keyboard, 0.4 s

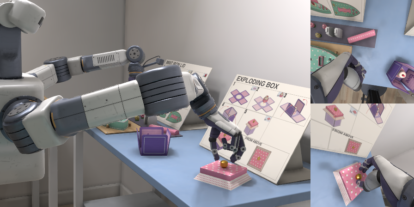R 215 366 1175, 0 100 0, 100 0 -9, 30, tips 15 25 124, 24 70 125, 6 70 125, -10 40 66, -21 39 59. L -57 323 1605, -15 65 -75, -30 -75 -59, 0, tips 21 -44 81, 18 -47 124, 6 -44 74, -10 -40 66, -22 -38 59. Base. Camera 434, 1 18 98, 100 -4 0

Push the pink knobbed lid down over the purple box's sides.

R> f11 thumb 0 -4 1 index 0 0 1 middle 0 1 1 ring 0 0 1 little 0 -1 2
